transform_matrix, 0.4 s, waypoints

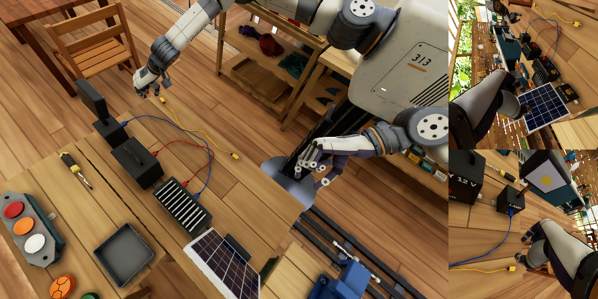R 358 -766 157, -18 -8 -98, 72 -70 -7, 17, tips 14 24 124, 15 70 125, 6 43 74, -10 40 66, -21 39 60. L 477 -139 372, 71 -1 -70, 9 99 9, 18, tips 15 -24 124, 15 -70 126, 7 -44 74, -10 -40 66, -21 -39 60. Base. Camera 737 -257 791, -45 -18 -87, -51 85 9
right matrix: 0.676 0.715 -0.178 0.358 0.714 -0.695 -0.081 -0.766 -0.182 -0.072 -0.981 0.157; gripper: 0.017; thumb: 0.014 0.024 0.124; index: 0.015 0.070 0.125; middle: 0.006 0.043 0.074; ring: -0.010 0.040 0.066; little: -0.021 0.039 0.060
left matrix: -0.696 0.095 0.711 0.477 0.128 0.992 -0.007 -0.139 -0.706 0.086 -0.703 0.372; gripper: 0.018; thumb: 0.015 -0.024 0.124; index: 0.015 -0.070 0.126; middle: 0.007 -0.044 0.074; ring: -0.010 -0.040 0.066; little: -0.021 -0.039 0.060
base: 0.000 0.000 0.000

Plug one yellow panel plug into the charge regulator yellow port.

right matrix: 0.360 0.898 -0.253 0.297 0.781 -0.439 -0.445 -0.789 -0.511 -0.037 -0.859 0.107; little: -0.021 0.039 0.059
left matrix: -0.696 0.095 0.712 0.477 0.128 0.992 -0.007 -0.140 -0.706 0.086 -0.703 0.372; thumb: 0.016 -0.023 0.124; middle: 0.006 -0.044 0.073; ring: -0.010 -0.041 0.066
